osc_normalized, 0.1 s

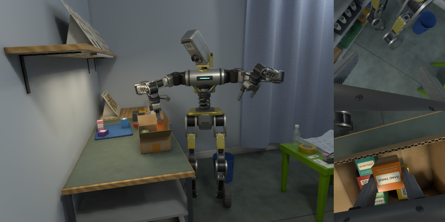R 447 -304 164, -4 13 -99, 95 30 0, 43. L 323 255 275, -40 -31 -87, -61 79 0, 110. Base. Camera 1805 -36 556, -96 -15 -23, -14 99 -6

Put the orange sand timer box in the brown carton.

[-0.002, 0.002, -0.113, 0.000, 0.000, 0.000, 0.30, 0.000, 0.000, 0.000, 0.000, 0.000, 0.000, -1.00, 0.000, 0.000, 0.000]
